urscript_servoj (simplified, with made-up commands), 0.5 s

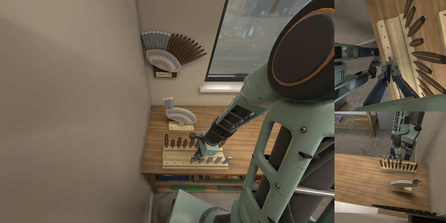R joints -28 18 -14 141 32 27 -127, 300 125 117, -7 16 -99, 92 39 -1, 2. Torso joints 424. Base. Head 24 45. Camera -5 168 736, 65 29 -71, 41 -91 0
servoj([-0.4948, 0.3120, -0.2370, 2.4591, 0.5578, 0.4712, -2.2160])
rq_move(252)
set_torso([0.424])
set_base([0.000, 0.000, 0.0000])
set_head([0.4172, 0.7845])

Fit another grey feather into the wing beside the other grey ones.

servoj([-0.5861, 0.0701, -0.3174, 2.3806, 0.2890, 0.7403, -1.9224])
rq_move(255)
set_base([0.000, 0.000, -0.0001])
